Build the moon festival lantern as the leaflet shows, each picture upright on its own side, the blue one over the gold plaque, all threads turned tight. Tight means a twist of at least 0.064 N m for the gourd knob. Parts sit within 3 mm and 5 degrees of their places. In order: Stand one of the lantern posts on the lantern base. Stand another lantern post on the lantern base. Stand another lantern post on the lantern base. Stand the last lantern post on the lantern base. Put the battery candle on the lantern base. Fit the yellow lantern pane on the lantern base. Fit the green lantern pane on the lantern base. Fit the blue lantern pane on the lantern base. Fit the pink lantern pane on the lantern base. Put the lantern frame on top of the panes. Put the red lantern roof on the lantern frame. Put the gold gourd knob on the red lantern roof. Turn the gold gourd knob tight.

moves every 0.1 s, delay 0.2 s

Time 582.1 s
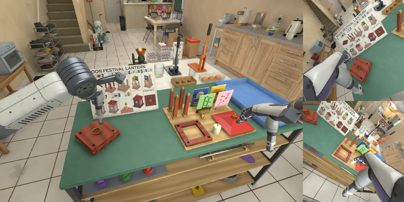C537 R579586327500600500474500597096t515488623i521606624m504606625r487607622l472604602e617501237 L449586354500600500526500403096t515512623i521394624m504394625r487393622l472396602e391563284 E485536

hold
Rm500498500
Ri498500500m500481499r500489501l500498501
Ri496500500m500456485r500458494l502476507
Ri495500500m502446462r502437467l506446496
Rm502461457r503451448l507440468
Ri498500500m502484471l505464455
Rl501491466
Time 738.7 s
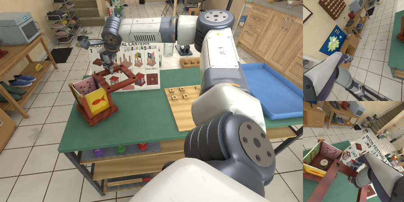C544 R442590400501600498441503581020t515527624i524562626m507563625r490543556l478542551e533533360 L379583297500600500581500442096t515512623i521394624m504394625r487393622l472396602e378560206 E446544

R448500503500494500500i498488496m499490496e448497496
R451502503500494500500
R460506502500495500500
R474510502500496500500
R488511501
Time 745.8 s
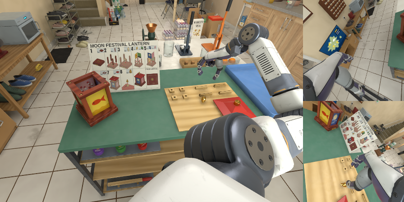C544 R569593392500600500423500563052t515513625i524580626m507581625r490540566l478539560e601579306 L379583297500600500581500442096t515512623i521394624m504394625r487393622l472396602e378560206 E446544

R547532498500499500500
R546533498500499500500
R546533497
R546533497500499499500
R543531497
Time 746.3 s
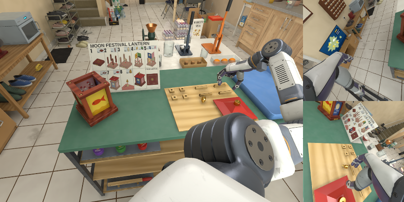C544 R595609391500600500421500562052t515513625i524580626m507581625r490540566l478539560e601582302 L379583297500600500581500442096t515512623i521394624m504394625r487393622l472396602e378560206 E446544

R534525498501499499500
R522516499
R510507500
R503501500
R500500500500500500500
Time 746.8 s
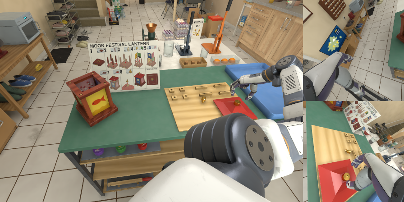C544 R613623389500600500421500561052t515513625i524580626m507581625r490540566l478539560e600581305 L379583297500600500581500442096t515512623i521394624m504394625r487393622l472396602e378560206 E446544

R500500500
hold
hold
R500504500
R500510499
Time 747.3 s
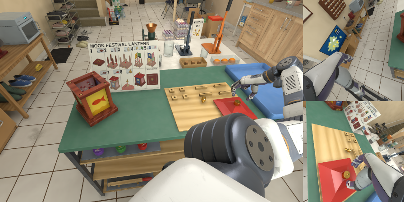C544 R613623389500600500421500561052t515513625i524580626m507581625r490540566l478539560e600581305 L379583297500600500581500442096t515512623i521394624m504394625r487393622l472396602e378560206 E446544

R500519499
R500524499
R500521500
R500514500
R500507500
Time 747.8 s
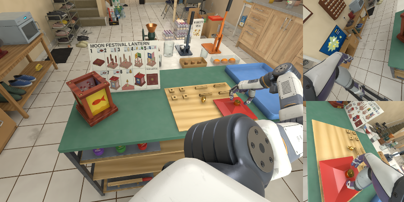C544 R613632389500600500421500561052t515513625i524580626m507581625r490540566l478539560e598584305 L379583297500600500581500442096t515512623i521394624m504394625r487393622l472396602e378560206 E446544

hold
hold
Rt500506500i500494500m500494500
Rt500512500i500488500m500488500
Rt500512500i500487500m500488500
Rt500511500i500487500m500488500
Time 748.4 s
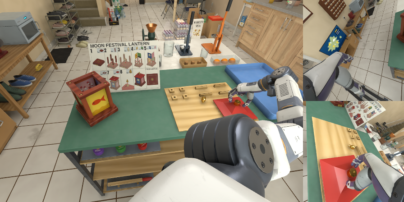C544 R613634389500600500421500561040t515519625i524574626m507575625r490540566l478539560e598585305 L379583297500600500581500442096t515512623i521394624m504394625r487393622l472396602e378560206 E446544

Rt500509500i500493500m500495500
Rt500500499i500497500m500499500
Rt501507498i499495498m499497498r500500499l500500499
Rt502514496i498492497m499493497r500500497l501500497
R500499500t502519494i498490496m499491496
